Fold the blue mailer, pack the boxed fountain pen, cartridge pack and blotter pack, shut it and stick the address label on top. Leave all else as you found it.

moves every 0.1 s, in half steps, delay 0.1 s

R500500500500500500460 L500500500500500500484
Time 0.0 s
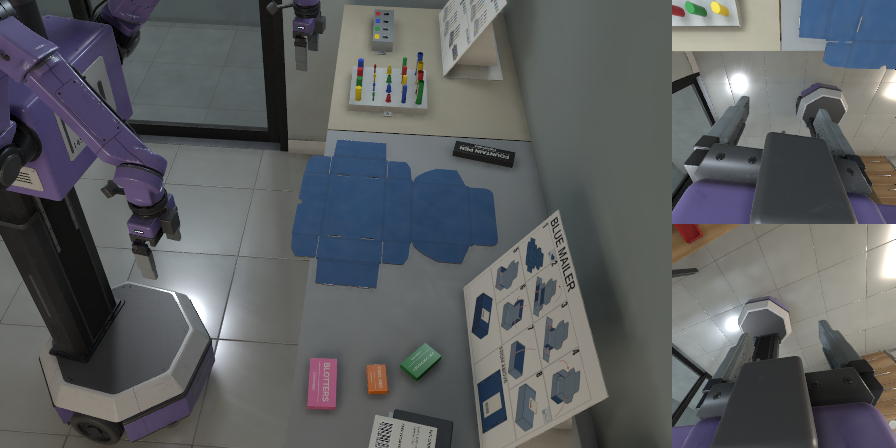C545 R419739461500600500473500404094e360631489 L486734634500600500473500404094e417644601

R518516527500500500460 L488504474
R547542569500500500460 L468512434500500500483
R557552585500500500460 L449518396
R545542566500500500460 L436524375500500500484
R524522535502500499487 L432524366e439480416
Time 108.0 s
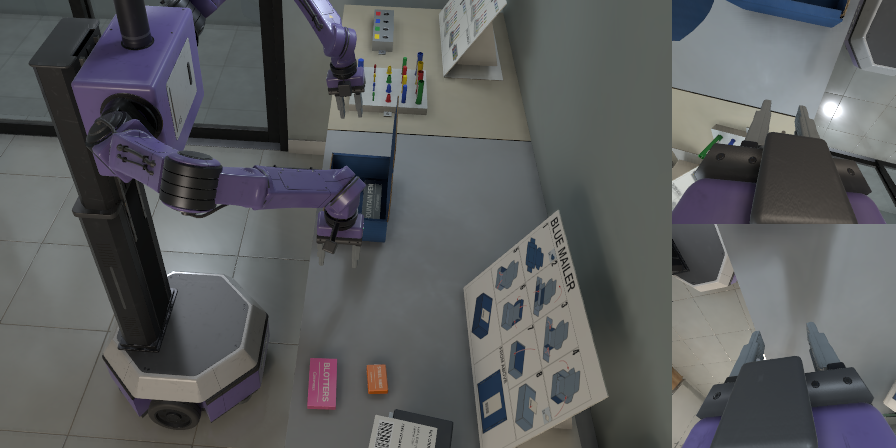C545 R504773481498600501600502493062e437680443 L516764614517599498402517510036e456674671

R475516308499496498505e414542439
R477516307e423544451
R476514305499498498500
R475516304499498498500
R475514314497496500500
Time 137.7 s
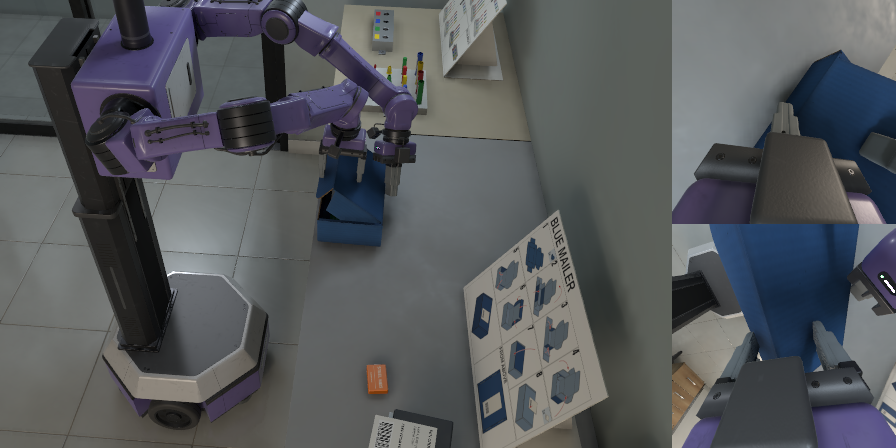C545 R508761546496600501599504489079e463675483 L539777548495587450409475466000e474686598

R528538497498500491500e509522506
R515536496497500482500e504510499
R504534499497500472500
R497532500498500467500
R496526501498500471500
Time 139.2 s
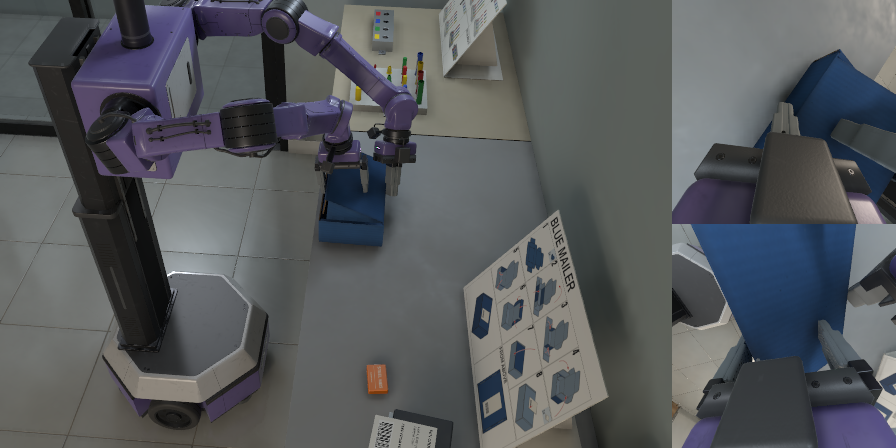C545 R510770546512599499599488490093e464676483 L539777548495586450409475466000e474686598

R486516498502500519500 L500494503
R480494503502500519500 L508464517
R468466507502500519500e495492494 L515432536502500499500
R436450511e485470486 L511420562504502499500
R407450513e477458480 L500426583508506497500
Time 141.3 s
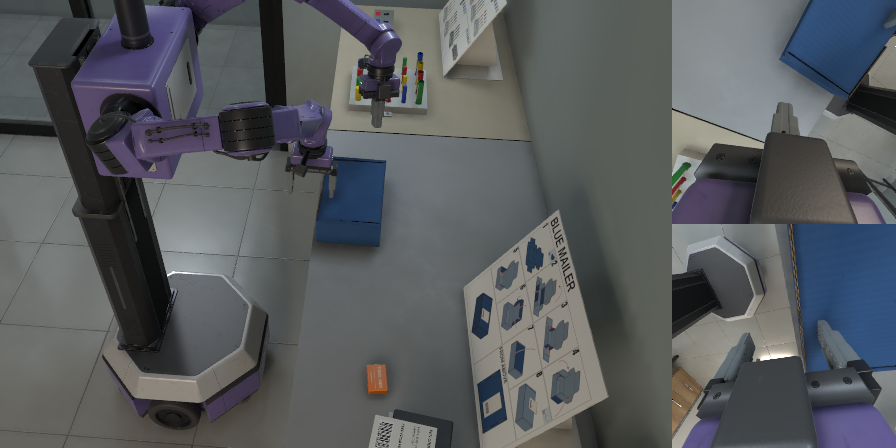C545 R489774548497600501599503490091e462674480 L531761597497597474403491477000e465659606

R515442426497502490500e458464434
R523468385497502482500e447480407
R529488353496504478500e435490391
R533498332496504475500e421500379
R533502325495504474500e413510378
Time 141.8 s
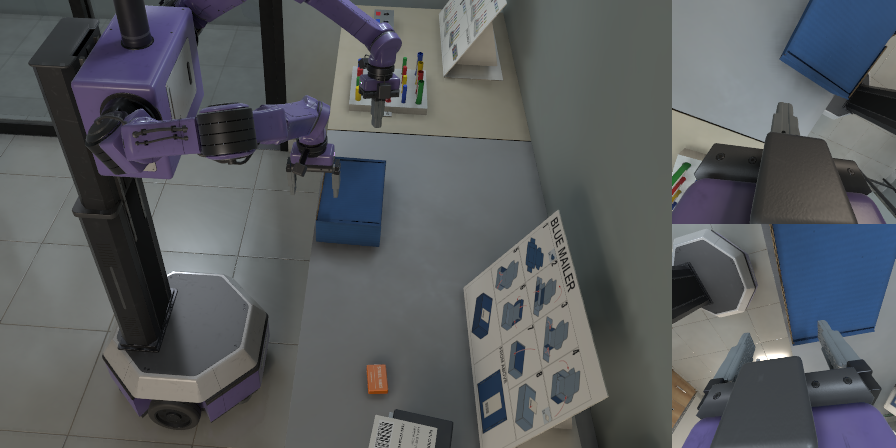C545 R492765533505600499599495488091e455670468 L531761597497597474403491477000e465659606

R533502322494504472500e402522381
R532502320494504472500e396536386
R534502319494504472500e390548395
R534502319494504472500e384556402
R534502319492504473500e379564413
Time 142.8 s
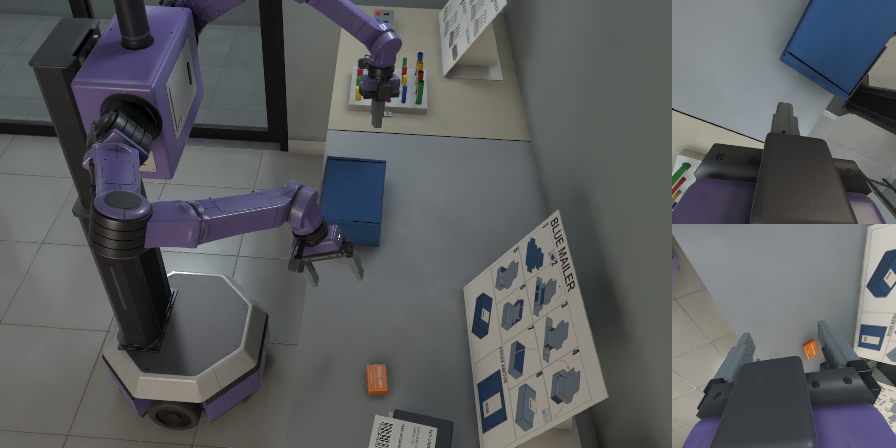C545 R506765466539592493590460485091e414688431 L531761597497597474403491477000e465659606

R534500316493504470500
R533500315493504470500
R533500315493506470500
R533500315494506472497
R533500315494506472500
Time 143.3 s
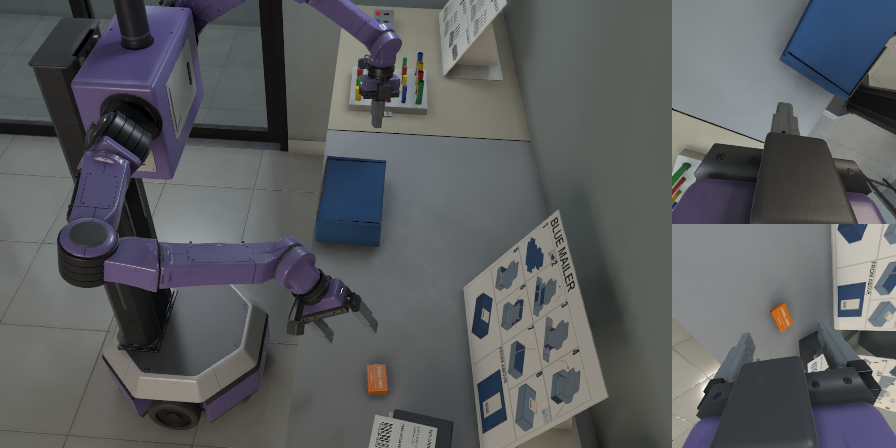C545 R513765428557581489580442484091e400701428 L531761597497597474403491477000e465659606

R533498318494504472500
R531496322492504473500
R530492327492506473500
R525490364493506478500
R518490411
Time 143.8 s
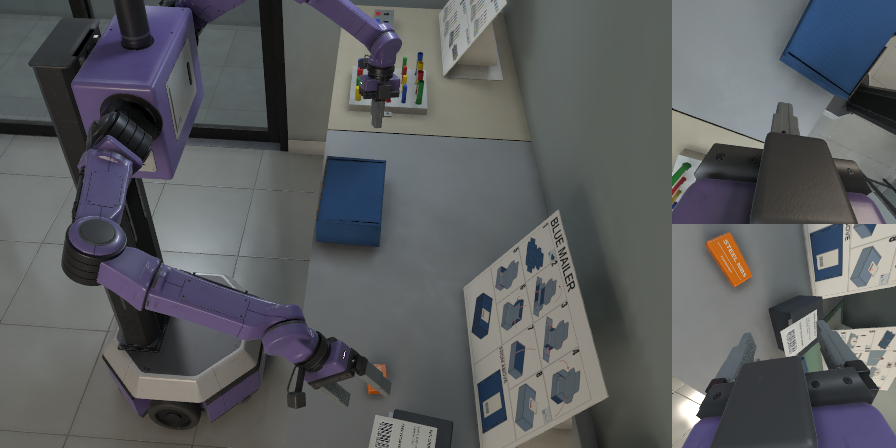C545 R518766398568572486570431484088e405698428 L531761597497597474403491477000e465659606

hold
R505496484496502495500
R502496493
hold
hold
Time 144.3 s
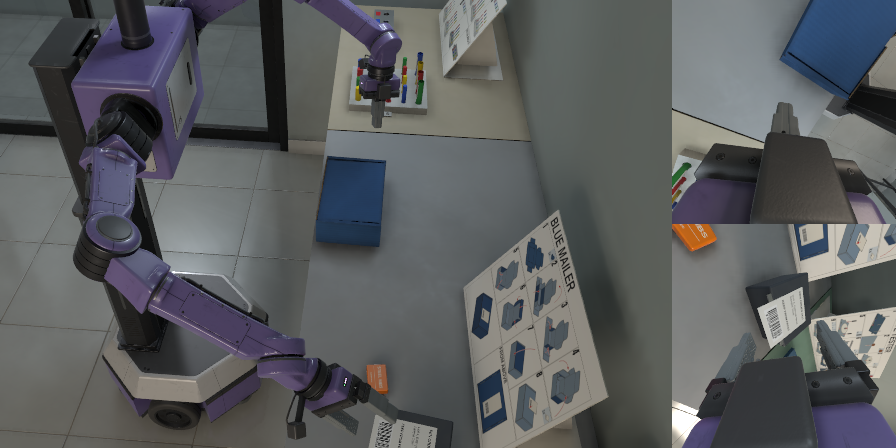C545 R520765387573567483565425484088e409697429 L531761597497597474403491477000e465659606

R516514495
R534526492
R546534491
R547532489
R534524495500502500500
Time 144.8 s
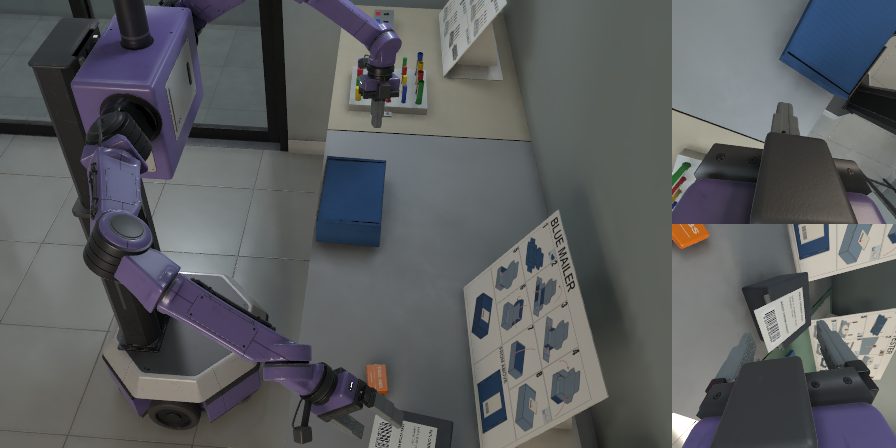C545 R525768386573567483565425484088e418698431 L531761597497597474403491477000e465659606

R518512497500502500460
R506504498500502500460
R503498500500500500460
R509500498499500498460
R504506499498500501466
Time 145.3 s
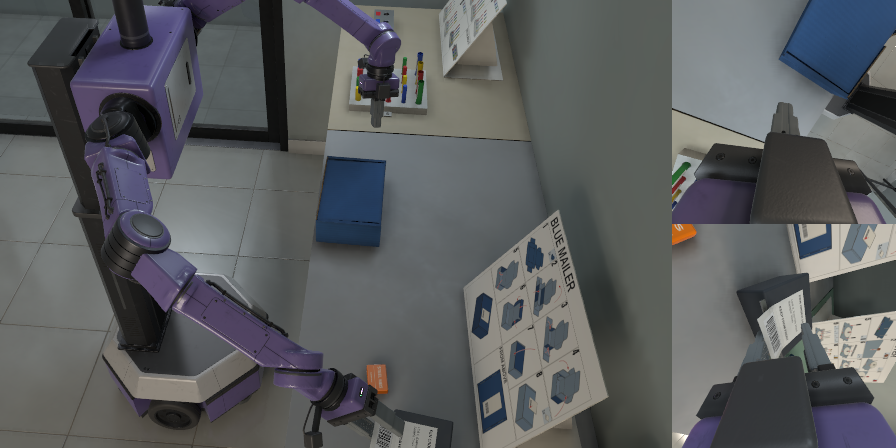C545 R527770385572567482565425483034e421699432 L531760597497597474403491477000e465659606

hold
hold
hold
hold
hold
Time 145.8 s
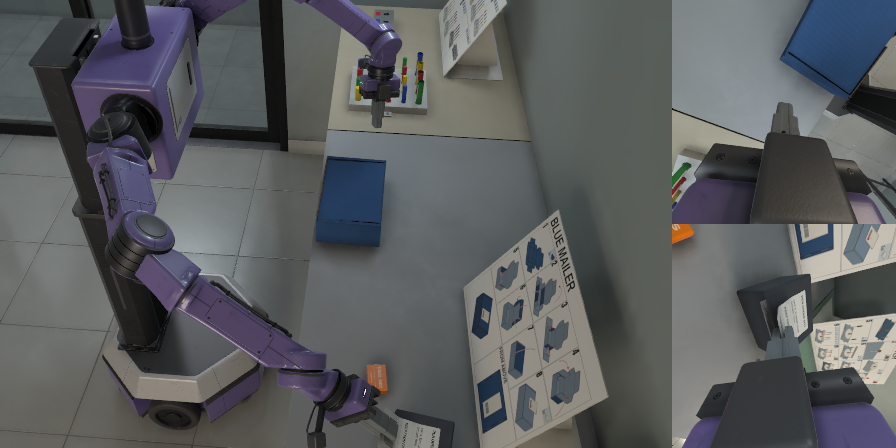C545 R528771385572567482565426484004e421699432 L531761597497597474403491477000e465659606

hold
R497498500
hold
hold
hold
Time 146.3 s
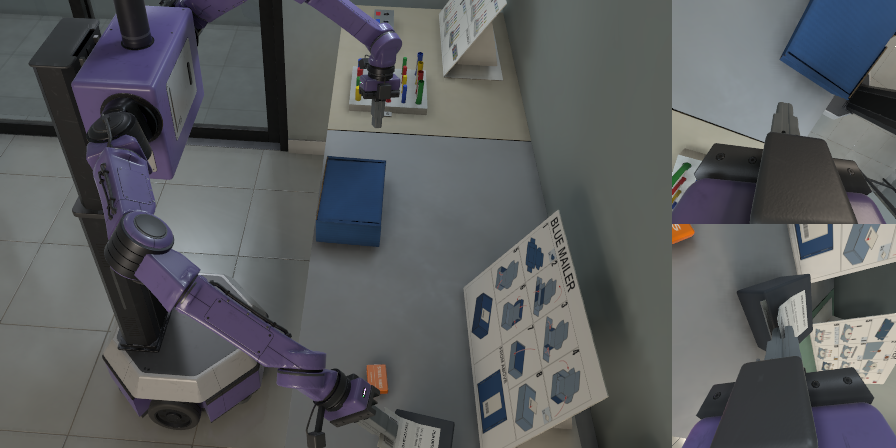C545 R528770385572567482565426484005e421699432 L531761597497597474403491477000e465659606

hold
R499462498
R497426500
R498396504
R496392515
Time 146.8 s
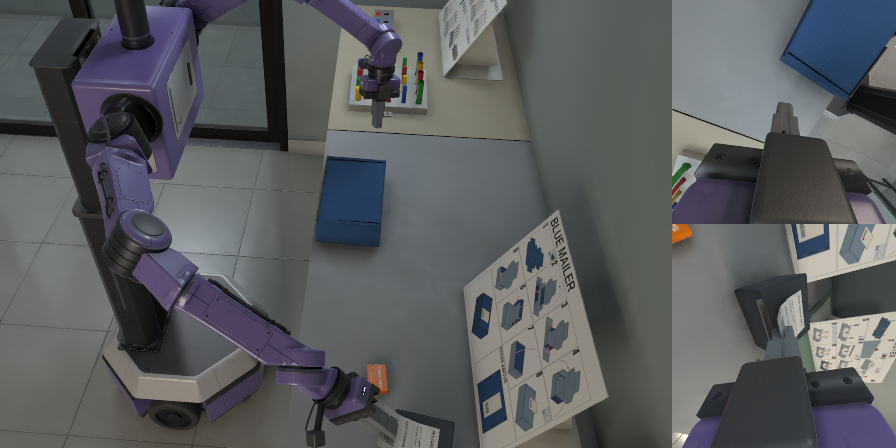C545 R528767385572567482565426484005e420697432 L531761596497597474403491477000e465659606

R497414542500498500500e451472492
R494440572
R490468610
R488484640500496500500
R487492662e442528489
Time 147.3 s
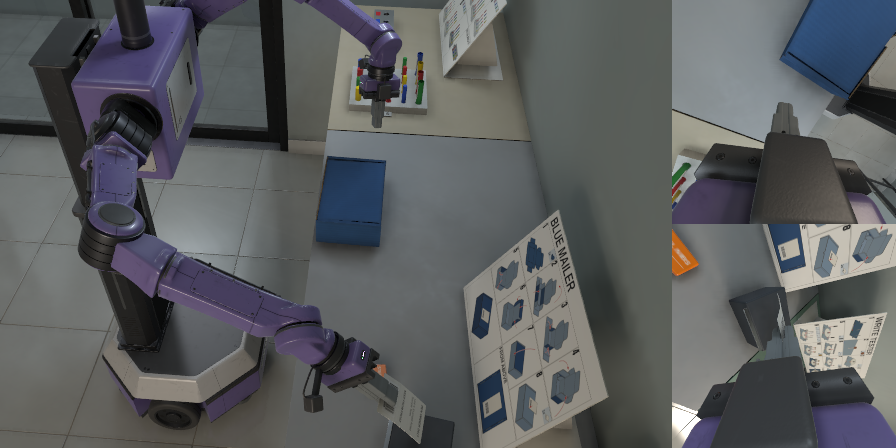C545 R527751394572567482565426484005e411691430 L531761597497597474403491477000e465659606

R487496672502494499500e451536492
R486496674
R487496672502496499500
R485498672500496500500
R485498672500496500500
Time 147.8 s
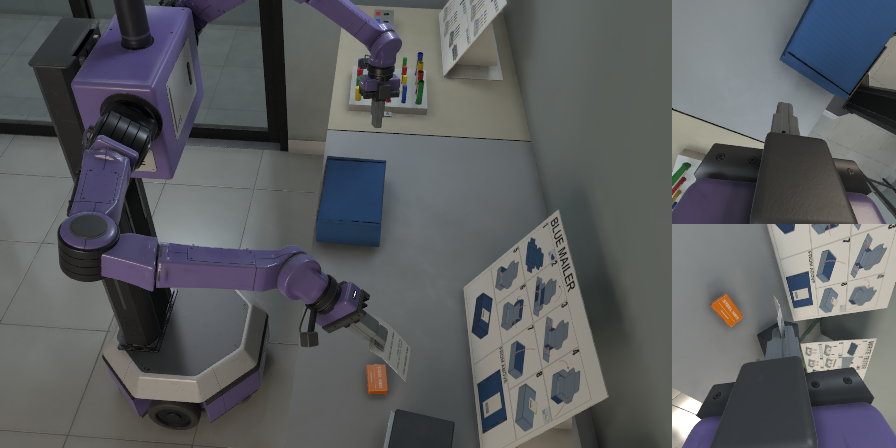C545 R524750425573567484565426486005e402696428 L531761597497597474403491477000e465659606

R485498672500494500500
R485500672
R483500670
R482502672502496499500
R483500673502496499500
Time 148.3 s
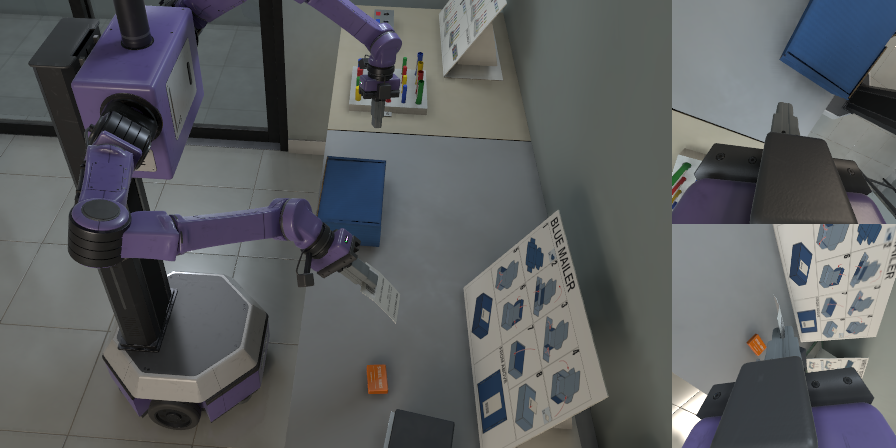C545 R521750457573567486566426488004e409688430 L531761597497597474403491477000e465659606

R483502673502494499500e601438551 L500500493496502498500
R485500672e611442564 L493500455484516492500
R485502672501494502500e613448577 L488500411469532486500e498494507
R485500672e616450590 L480500374458544481500e501496514
R482502672501494502500e614456604 L478500364454548479500e507502522
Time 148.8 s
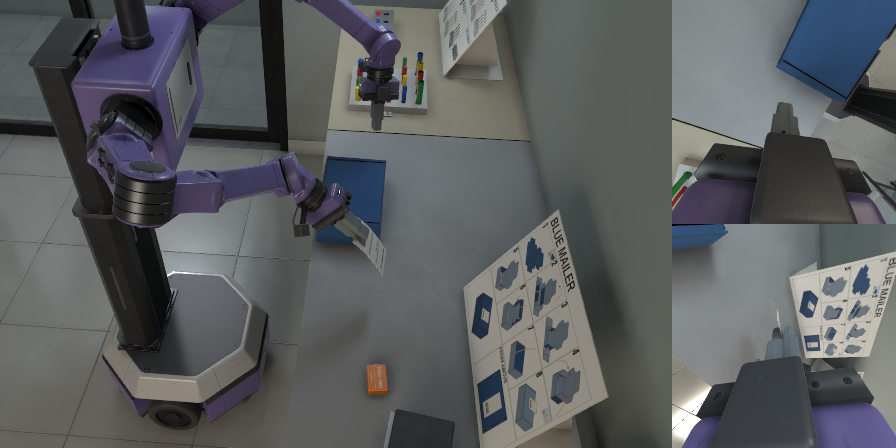C545 R518750493574567488566425490004e433673444 L530761589498594466401493486000e464658607

R482500672e610462615 L483498395465536484500e508502524
R482500672502494499500e601470624
R483500673e593478633
R483500673500494500500e580484640 L498498491
R482500672e570492645
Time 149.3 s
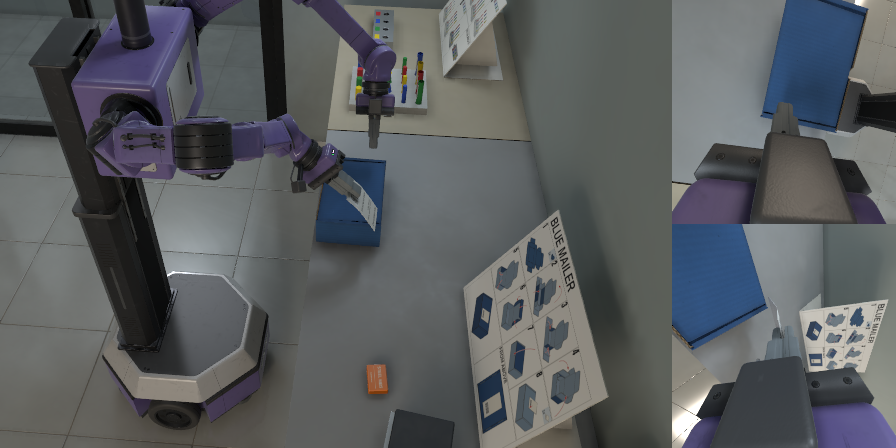C545 R516750522574567490566425491004e450668462 L528761574498587450400501506000e465658610

R481500664e558498639
R484500622503496500500e537500602
R490500573e519502558
hold
R498500507500498500500 L499500498
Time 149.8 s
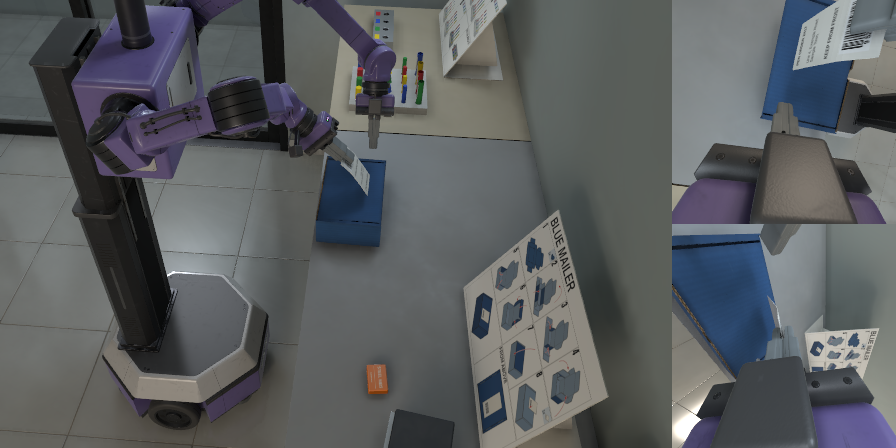C545 R513750550574567491566426492004e460667485 L528760574498587450400501506000e465658610

hold
R500500500
hold
hold
R502500499
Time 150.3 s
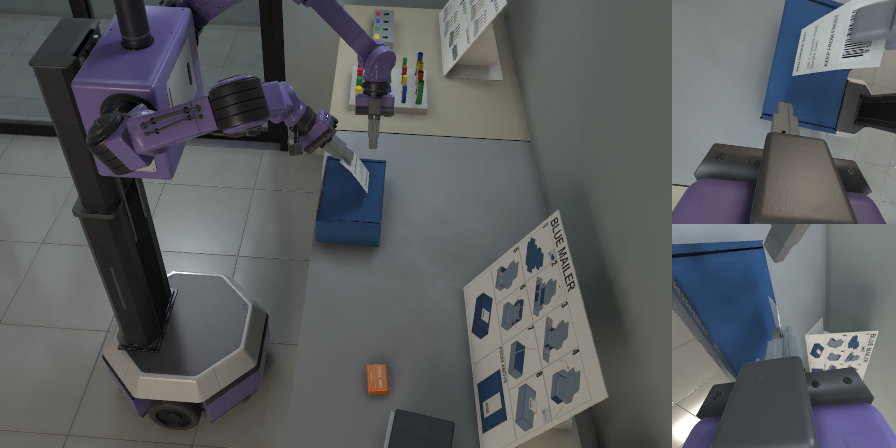C545 R513750551574567492566426493004e460667486 L528760574498587450400501506000e465658610

L500500500
hold
R503500500 L500500503
hold
hold
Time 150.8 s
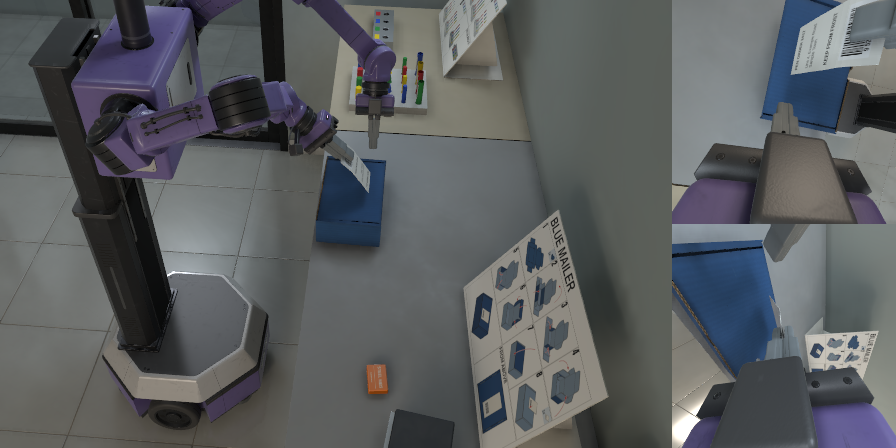C545 R513750551574567492566426493004e460667486 L528760574498587450400501506000e465658610

L500500500
hold
R497506490
R494520472
R489540463
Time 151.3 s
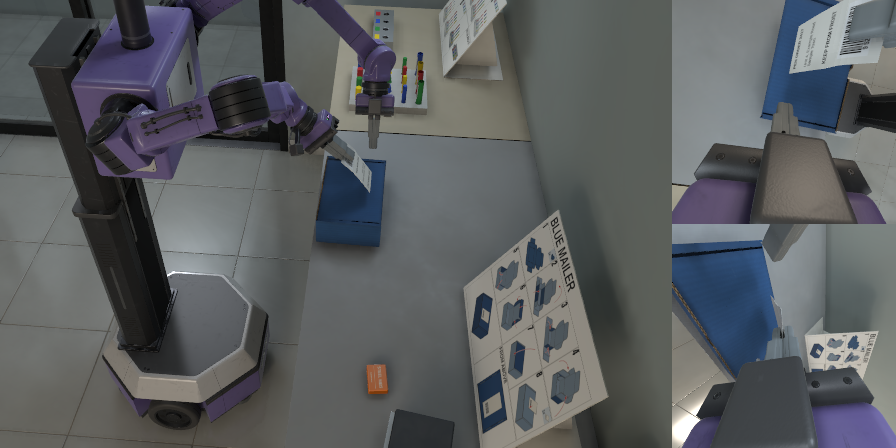C545 R513751550574567492566426493004e460667485 L528761574498587450400501506000e465658610

R484560469e512530486
R478572484
R469574496
R465572504 L496506475
R465568504 L490514430
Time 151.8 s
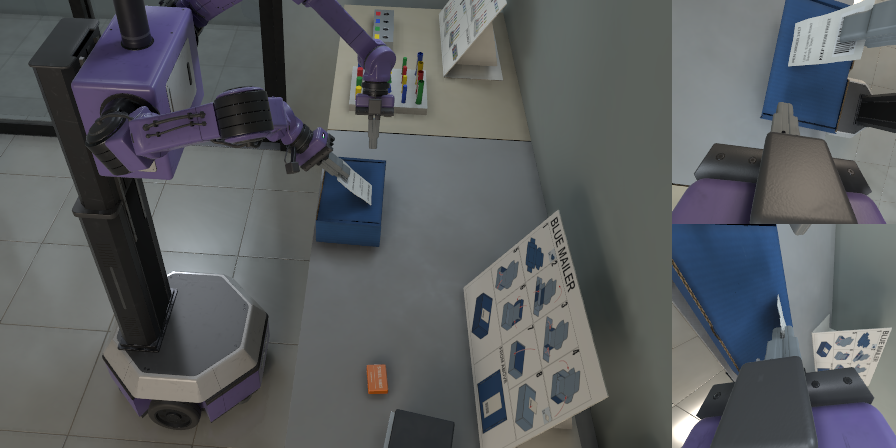C545 R510761546574567492566426493004e462672485 L528761574498587450400501506000e465658610

R472556503 L482524383
L479528353e493530425
L480534350
L480536367
R500502500 L484542402e507540462
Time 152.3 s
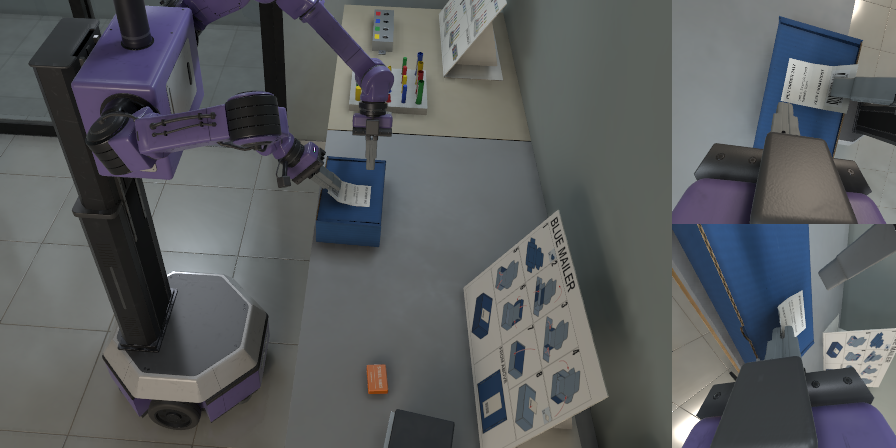C545 R505770546574567492566425493004e465677489 L525765554498587450400501506000e465663599

L489550438e518540487
R500500500500500500512 L494548469
L500536487
L500522497
hold
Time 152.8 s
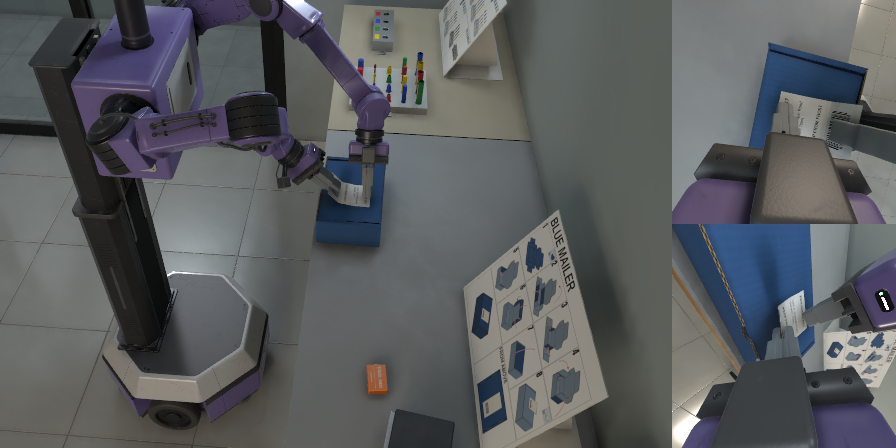C545 R505771546574567492566426493004e465677489 L523773541498587450400501506000e467670594

hold
hold
hold
hold
hold
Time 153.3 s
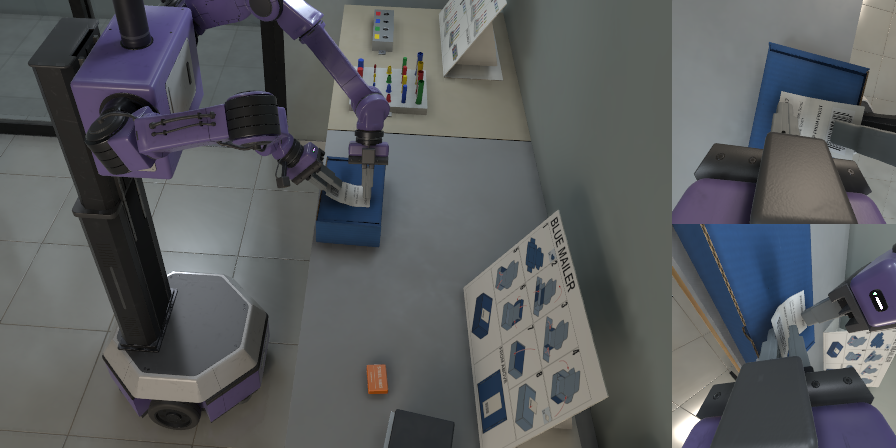C545 R505770546574567492566425493016e465677489 L523773542499586450400502506000e467670595

hold
hold
hold
R503502498
hold
hold
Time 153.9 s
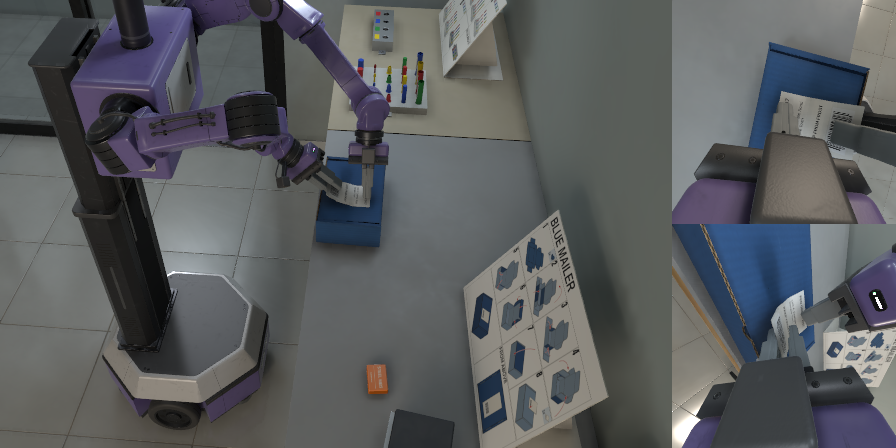C545 R505770546574567492566425493016e465677489 L523773542499586450400502506000e467670595

hold
hold
R488500501e500504497
R472496503
R449496506
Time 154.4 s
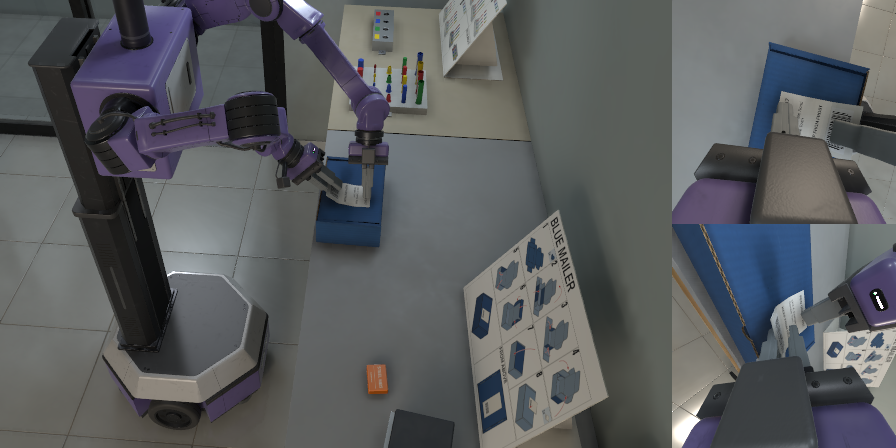C545 R505770546574567492566425493016e465677489 L523773542499586450400502506000e467670595

R436492505
R430482500501500504500
R435472487502500509503e486470481 L499508498
R457470457503500520500e471468432 L497494500
R483478425502500533504e455474381 L490480500
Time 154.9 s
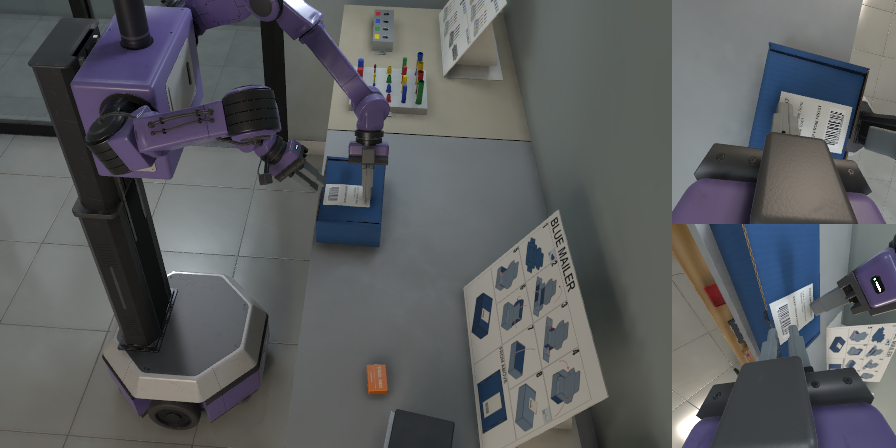C545 R494768547573568492567426493018e464674490 L523773542499586450400502506000e467670595

R504486392503500548500e431482342 L455480504
R514490372505500556503e411492329 L420486507
R516492362507500560500e399502336 L419506509
R518490361509500561500e397512357 L439522506
R520490360510500563500e406522385 L471526504
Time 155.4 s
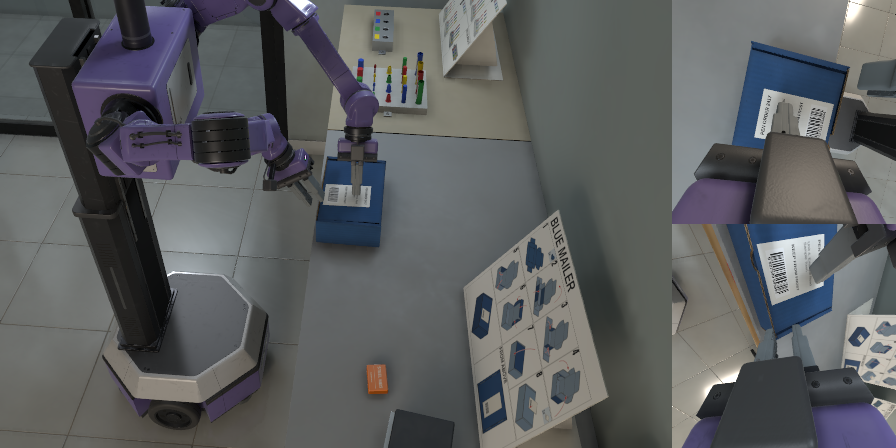C545 R493765527551586493585449491025e452670463 L515771542499587450400502506000e464663596

R523490358508500564505e421526412
R522488356508500564500e442530436 L496498501
R518486364509500561500e463530458 L488482501
R513490400507500545500e480518477 L462480503
R507494442e494510492 L440486507
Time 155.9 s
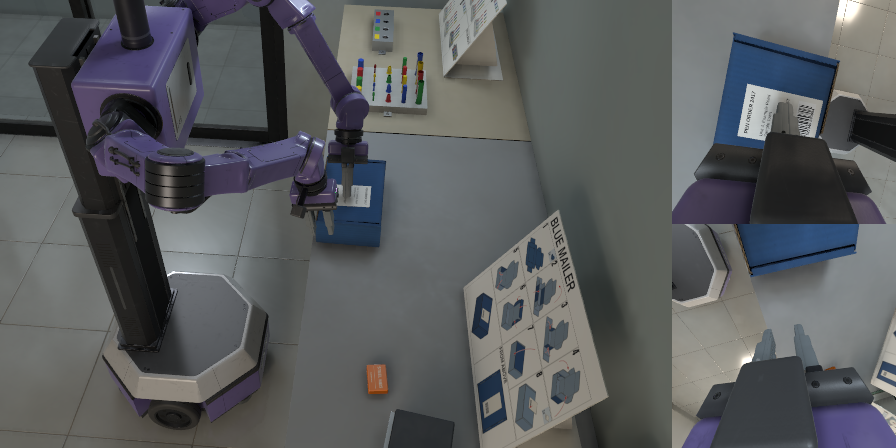C545 R497763500512599499599487489030e437675445 L511773543498587450400501506000e463662597

L439506509
R500498493499500506500 L456522508
L478526504
L491522502
hold
